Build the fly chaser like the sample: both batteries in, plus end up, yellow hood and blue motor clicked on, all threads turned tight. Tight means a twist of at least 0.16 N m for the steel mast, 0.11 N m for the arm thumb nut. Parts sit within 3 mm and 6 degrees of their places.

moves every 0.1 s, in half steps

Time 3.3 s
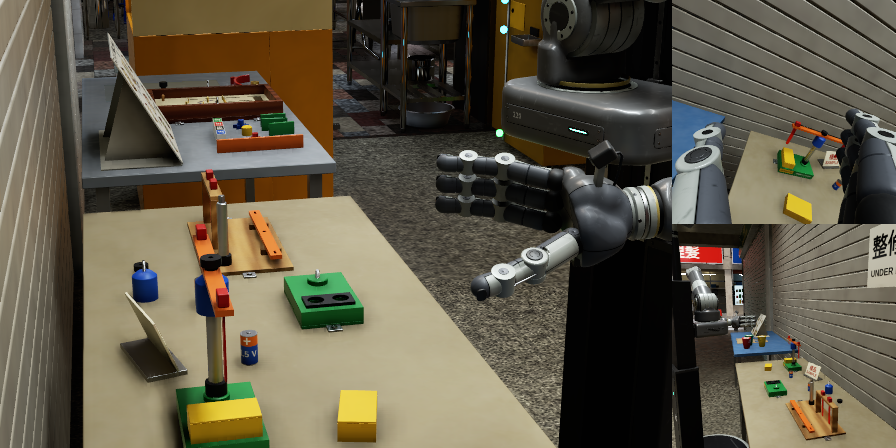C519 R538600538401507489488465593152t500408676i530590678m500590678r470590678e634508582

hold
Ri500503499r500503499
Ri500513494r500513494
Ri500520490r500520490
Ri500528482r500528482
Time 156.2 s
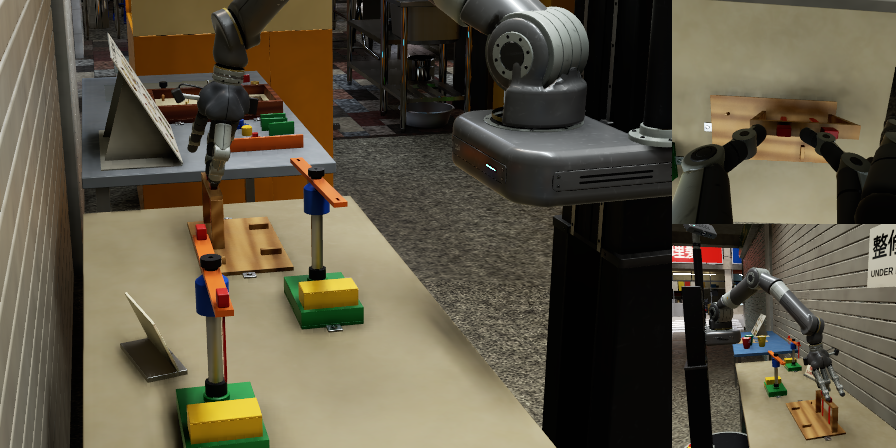C519 R440646769481598496479500598044t500464676i530625657m500531678r470622660e512525713

R500520500t500504500m500495500
R500510500t500504500m500495500
Rt500504500m500495500
Rt500504500m500495500
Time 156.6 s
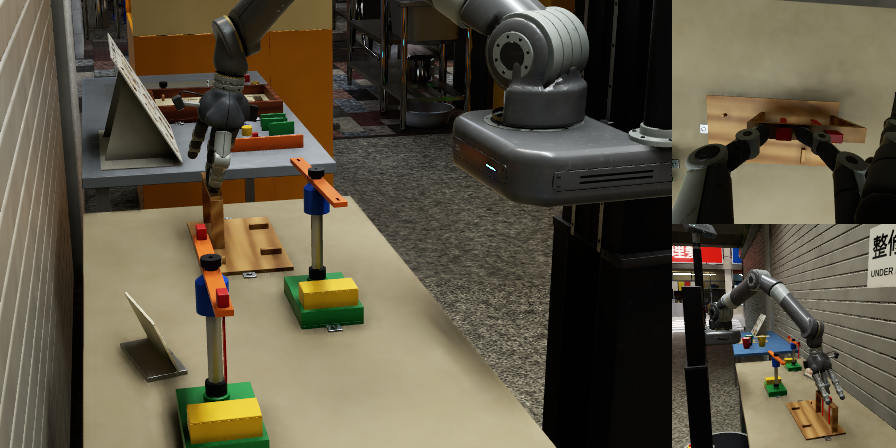C519 R440649769481598496479500598034t500469675i530625657m500526678r470622660e512526714

Rt500504500m500495500
Rt500504500m500495500
Rt500504500m500495500
Rt500504500m500495500
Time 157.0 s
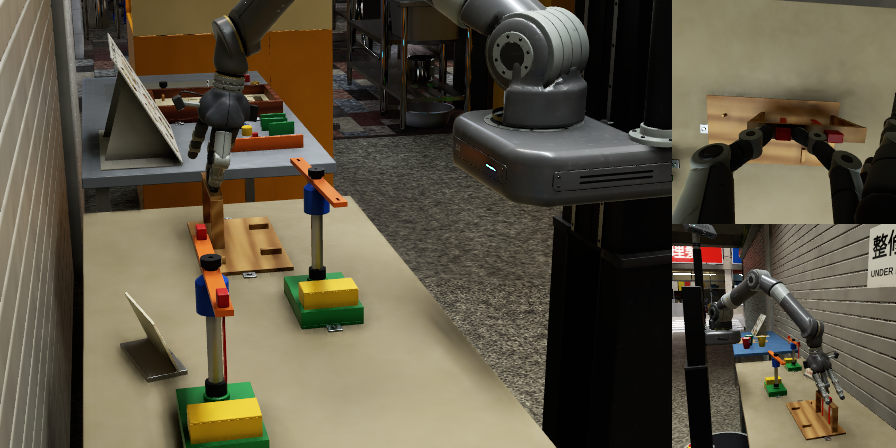C519 R440649769481598496479500598024t500473675i530625657m500520678r470622660e512526714

Rt500504500m500495500
Rt500504501m500499500
Rt500499500m500499499
Rt500503499i500498502m500492497r500502498
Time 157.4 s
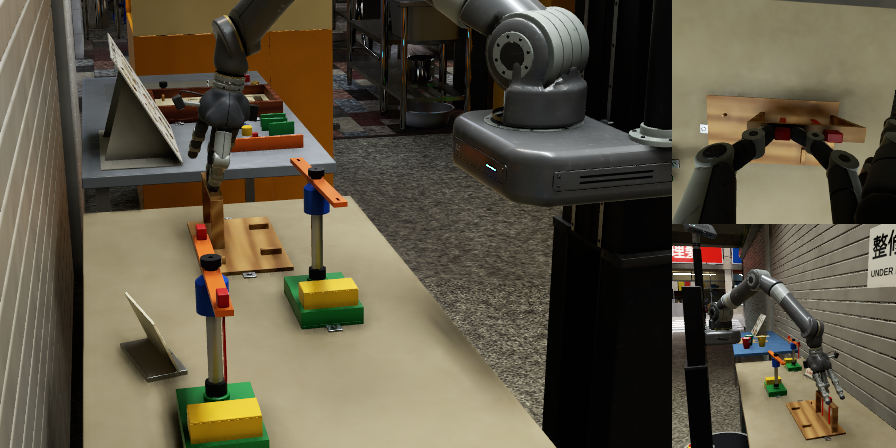C519 R440648769481598496479500598020t500476676i530625657m500519679r470622660e512526714

Rt500507497i500494505m500485494r500498502
R500498500t500511496i500493506m500481493r500494505
R500484500i500492506m500483493r500492507
R499464498i500492506r500491506
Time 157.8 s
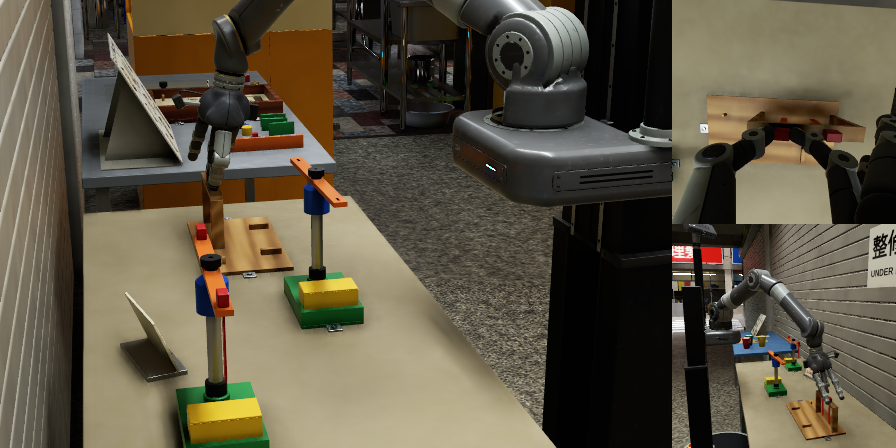C519 R440648769481598496479500598017t500476675i530619662m500516678r470618663e512525713

R501440497i500492506r500493505
R502424499i500492505r500493504
R500414500i500492505r500492505
R500412500i500492505
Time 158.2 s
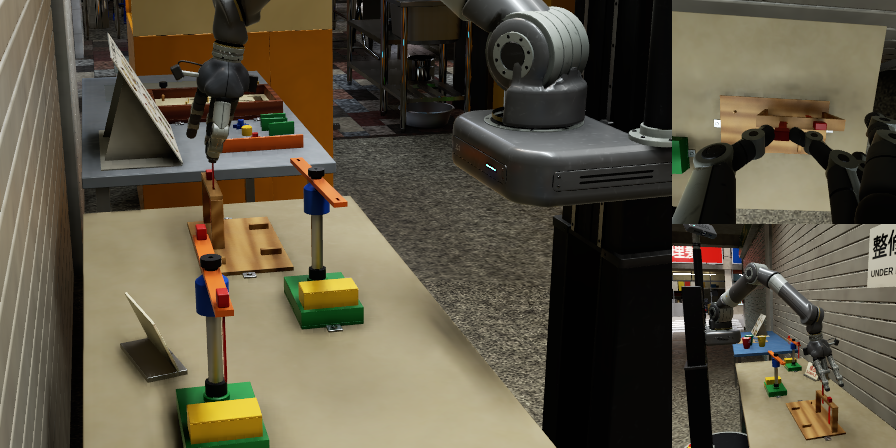C519 R440634769481598496479500598017t500476675i530609669m500516677r470608670e515517710

R500420500i500492505r500493504
R501432502i500492505
R501450502
R500466500r500497501
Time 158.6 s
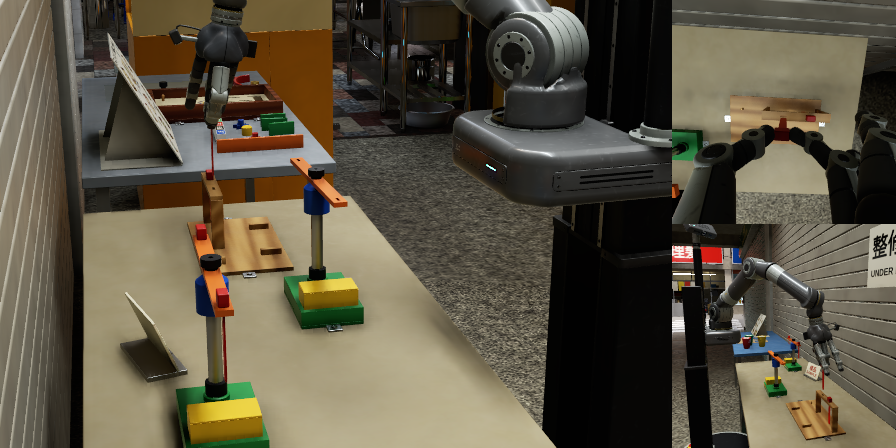C519 R440616769481598496479500598017t500476675i530600675m500516677r470600674e517511706

R499484498
Rr500497501
Ri500500499r500496501
hold
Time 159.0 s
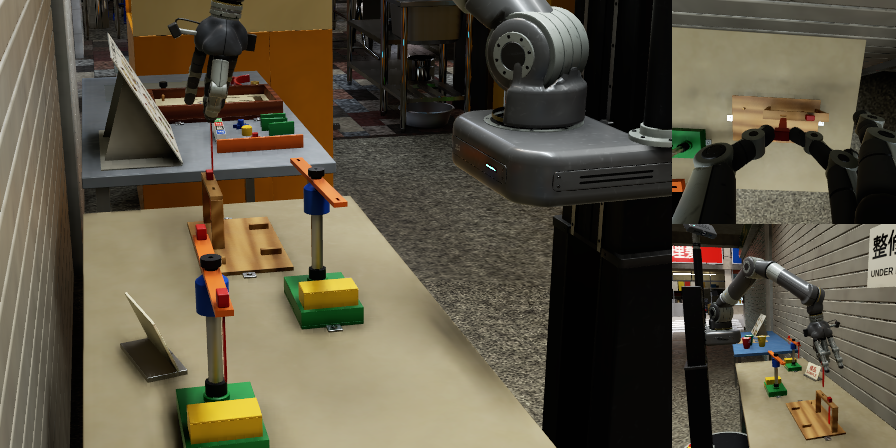C519 R440614769481598496479500598017t500476675i530598675m500516677r470597675e517511706

B499500500
Ri500497501m500484494 B490500500
B475500501
B462500504
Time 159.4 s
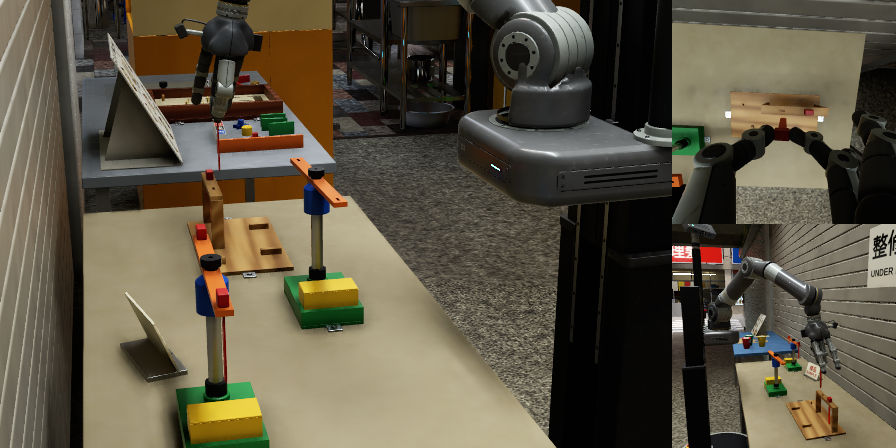C519 R445615772482598496479500598017t500476675i530596675m500516678r470594676e523511708

B457499506
B463499505
B477499503
hold
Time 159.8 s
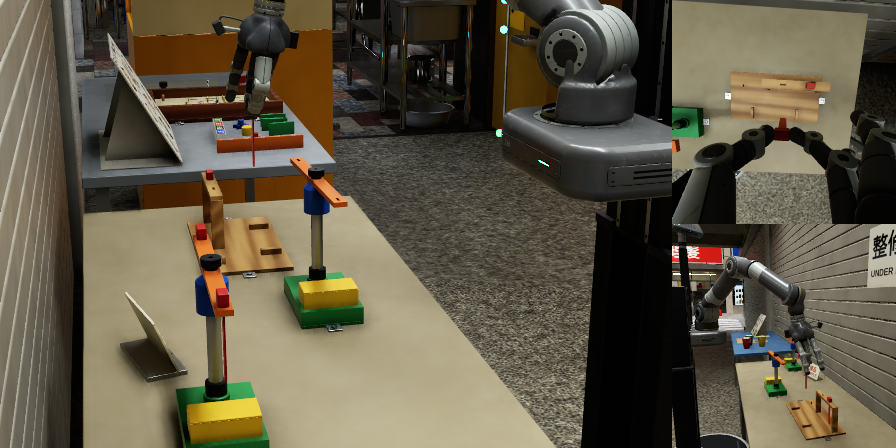C519 R460614775481598496479500598017t500476675i530595676m500516678r470594676e537511711

hold
hold
hold
hold
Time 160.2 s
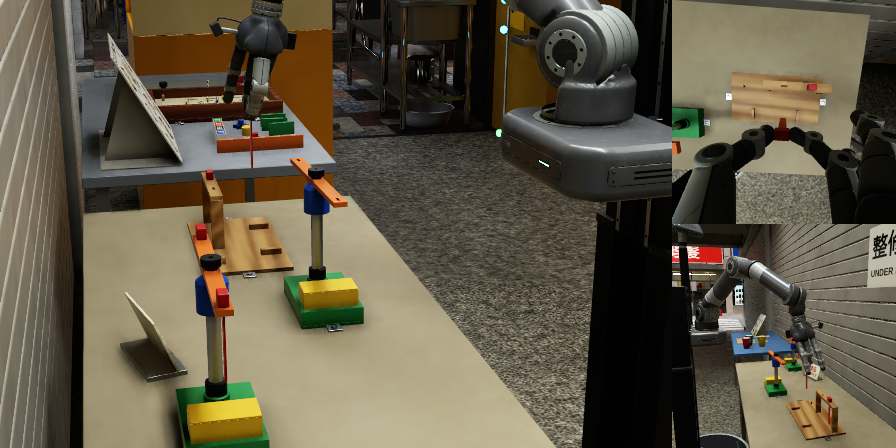C519 R459614774481598496478500598017t500476675i530595676m500516678r470594676e537511711

hold
hold
hold
R502480495 B500500500
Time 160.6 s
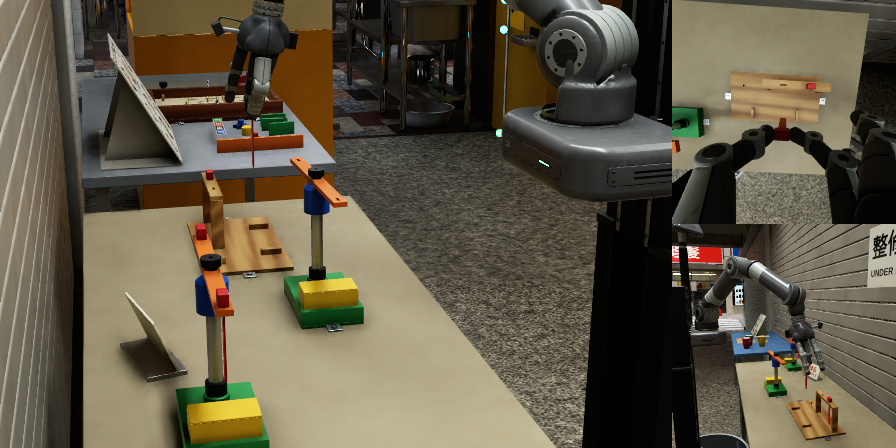C519 R460614775481598496479500598017t500476675i530595676m500516678r470594676e537511711

R506460485
R515448462
R525448435
R531456416500498500500
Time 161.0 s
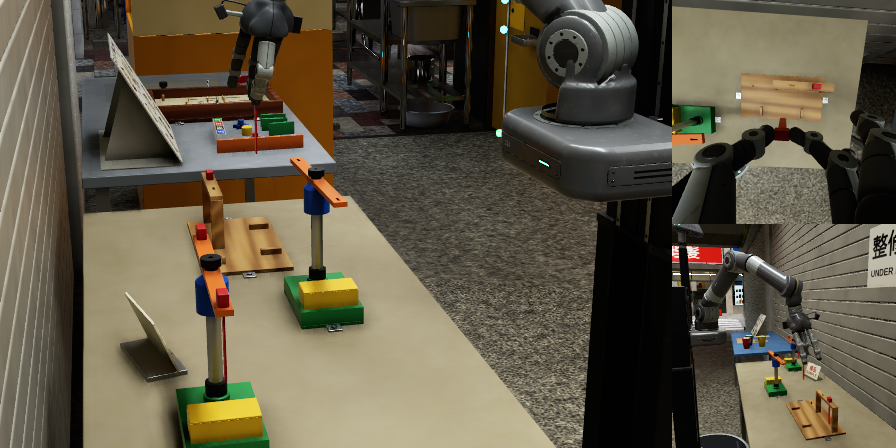C519 R463604766481598496479500598017t500476675i530595676m500516678r470594676e542501704

R535468407
R536474404499498498500
R537476406
R537478403499498498500
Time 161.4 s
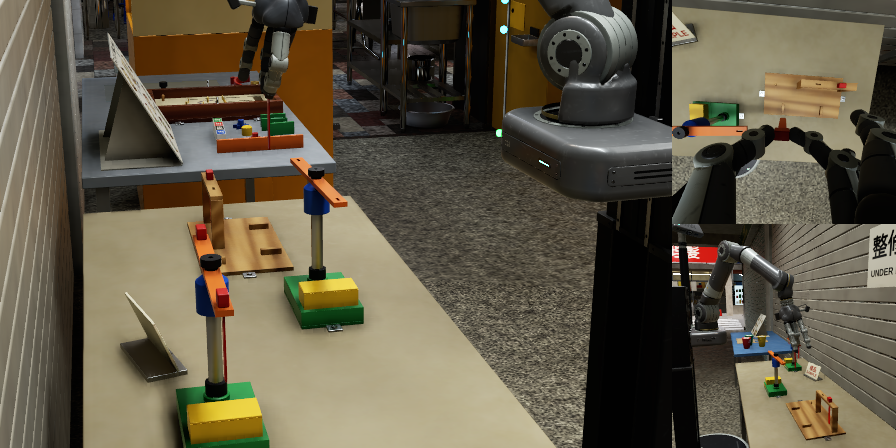C519 R470598746481598496477499597017t500476675i530595676m500516678r470594676e552487690

R537478403
R536478404499498498500
R536478404
R536478404497498499500
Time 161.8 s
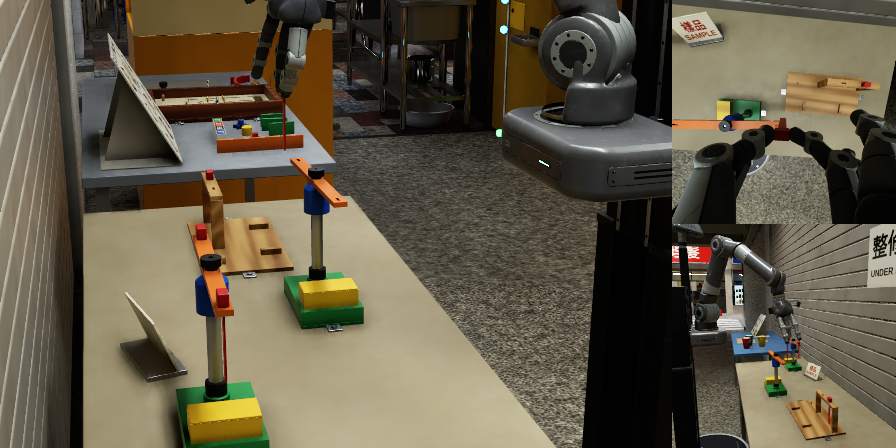C519 R479593724481598496476499597017t500476675i530595676m500516678r470594676e564479677

R537478406
R536478404499498498500
R536478404
R536476404499498498500
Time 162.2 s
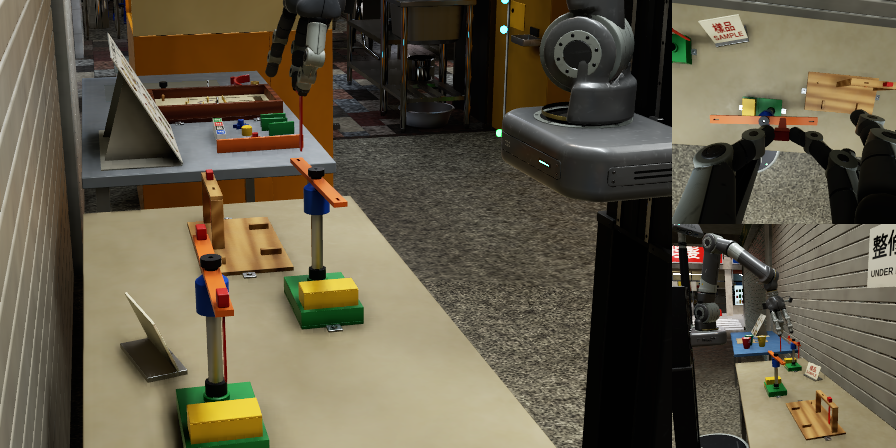C519 R486589706481598496475499597017t500476675i530595676m500516678r470594676e578473666

R536476404
R536478404496498497500
R536484404
R536496404499498498500
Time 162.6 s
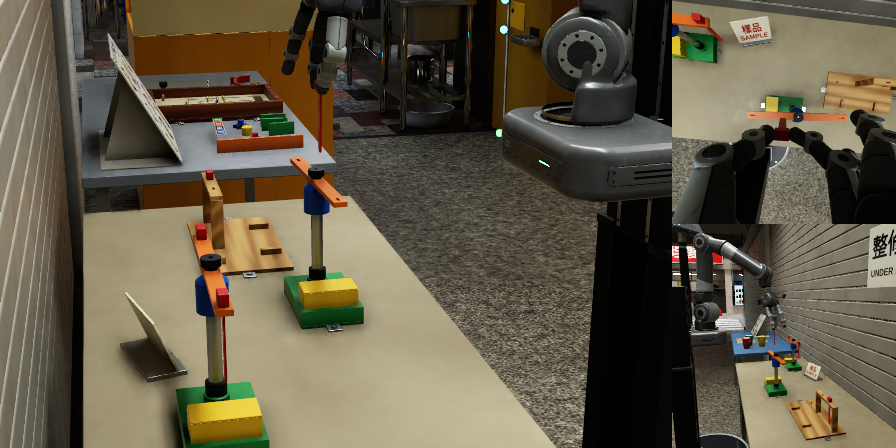C519 R495584682481598495474500597017t500476675i530595676m500516678r470594676e593472659

R535510407
R528534427499498498500
R518552451
R507552475
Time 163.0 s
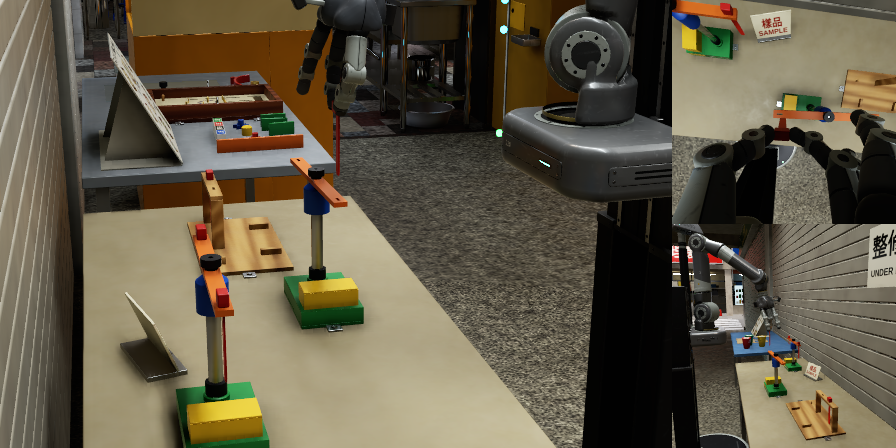C519 R501590665482598496473499596017t500476675i530595676m500516678r470594676e598472656

R502538492498498501500
R501520497
hold
hold
hold
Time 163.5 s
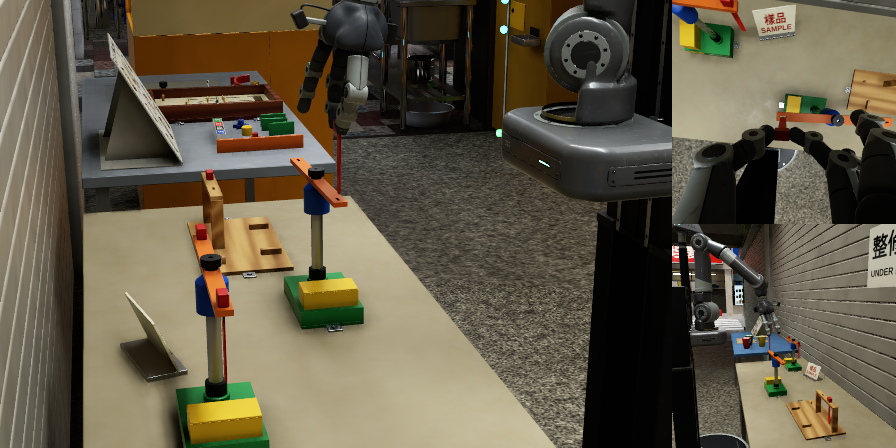C519 R502596664482598495472500596017t500476675i530595676m500516678r470594676e595472657

R500502500
R498504501
R498506501
R498506501
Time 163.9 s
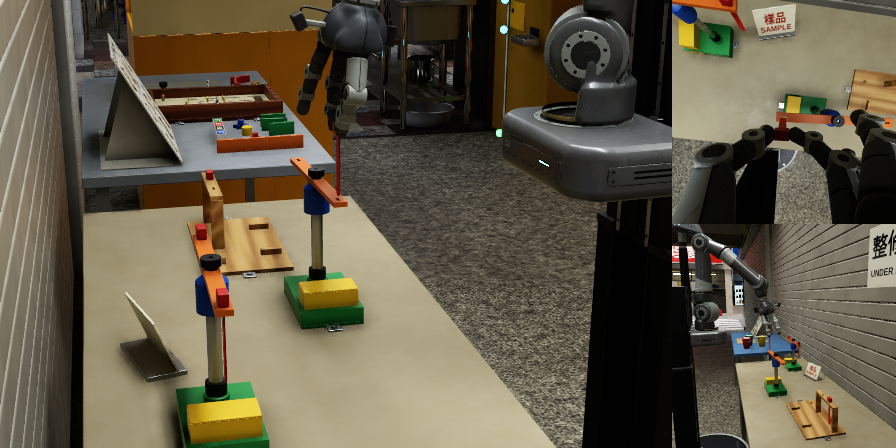C519 R501597664482598495472500596017t500476675i530595676m500516678r470594676e594472657

R500508500
R500510500
R500512500
R500512500
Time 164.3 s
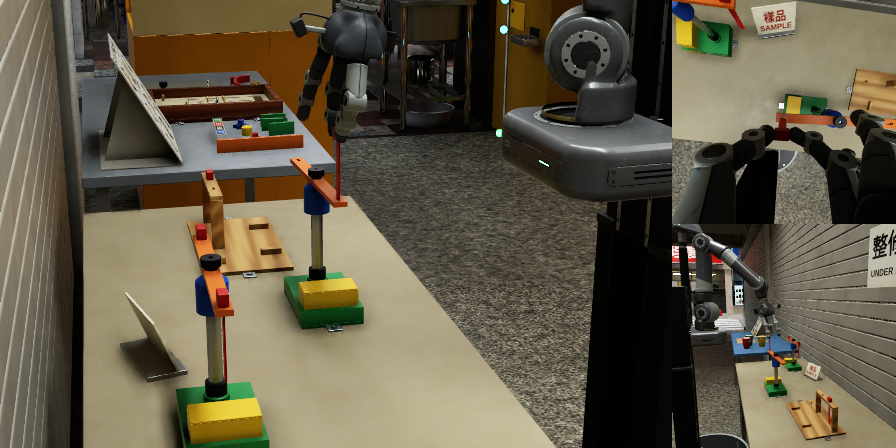C519 R501599664482598495472500596017t500476675i530595676m500516678r470594676e593472657

R500510500
R500508500
R500506500
hold
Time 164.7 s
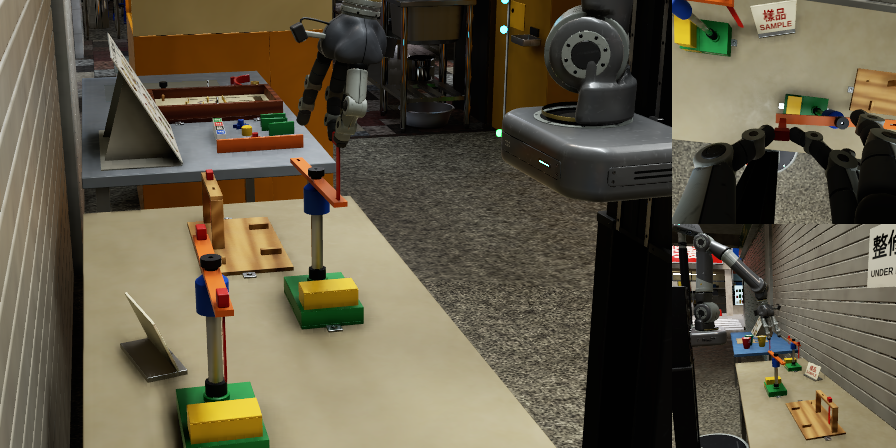C519 R501601664482598495472500596017t500476675i530595676m500516678r470594676e591472658

hold
R500502500
R500520500
R498542501
R498566501
